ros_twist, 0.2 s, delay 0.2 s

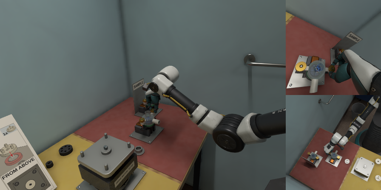R 635 -386 113, 1 0 -100, 91 -42 1, 8, tips 12 30 124, 16 62 126, 6 44 66, -9 41 58, -21 41 53. Base. Camera 232 261 526, 53 -75 -40, -83 -55 -7

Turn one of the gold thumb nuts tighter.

twist: {linear: {x: 0.000, y: 0.000, z: 0.000}, angular: {x: 0.00, y: 0.00, z: 0.00}}
gripper: {position: 0.000}
thumb: {thumb_x: -0.023, thumb_y: -0.077, thumb_z: 0.030}
index: {index_x: -0.013, index_y: 0.079, index_z: 0.037}
middle: {middle_x: 0.000, middle_y: 0.000, middle_z: 0.000}
ring: {ring_x: 0.000, ring_y: 0.000, ring_z: 0.000}
little: {little_x: 0.000, little_y: 0.000, little_z: 0.000}
cmd_vel: {linear: {x: 0.000, y: 0.000}, angular: {z: 0.00}}
